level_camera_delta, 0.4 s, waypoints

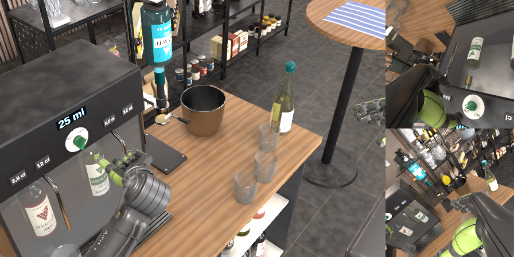R 360 537 643, -91 41 -10, -5 11 99, 96, tips 15 -12 123, 21 106 124, 4 106 125, -13 107 122, -28 104 102. L -190 639 644, -76 0 65, -44 -73 -51, 34, tips 15 -13 124, 15 -80 125, 7 -44 74, -10 -41 64, -22 -39 59. Camera 1944, 0 65 76, 100 0 0

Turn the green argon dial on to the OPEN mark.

R500500501 L510500492500500500499t500500500i500500500m500500500r500501502l500500500
